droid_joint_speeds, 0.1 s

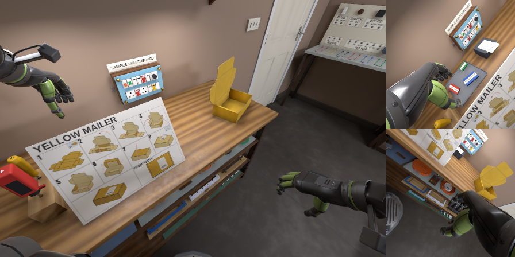R joints 51 89 -62 137 82 -45 -1, 329 -235 132, 1 1 -100, 64 77 2, 63, tips 15 8 125, 21 86 125, 4 86 125, -13 86 121, -27 88 109. L joints 126 91 -96 114 73 -92 47, 396 479 319, 1 0 -100, -88 -47 -1, 66, tips 15 -6 125, 21 -87 125, 4 -88 125, -13 -88 122, -27 -90 109. Torso joints 453. Base. Head 12 43. Camera 100 19 586, 71 14 -69, 20 -98 0

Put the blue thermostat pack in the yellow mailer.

[-0.01, 0.01, 0.00, -0.01, 0.02, 0.02, -0.03, 0.35, 0.000, 0.000, 0.000, 0.000, 0.000, 0.000, 0.000, 0.000, 0.000, 0.000, 0.000, 0.000, 0.000, 0.000, 0.000, 0.00, -0.01, 0.00, 0.01, 0.00, -0.01, 0.02, 0.30, 0.000, 0.000, 0.000, 0.000, 0.000, 0.000, 0.000, 0.000, 0.000, 0.000, 0.000, 0.000, 0.000, 0.000, 0.000, 0.000, -0.051, 0.131, -0.18, 0.00, 0.00]
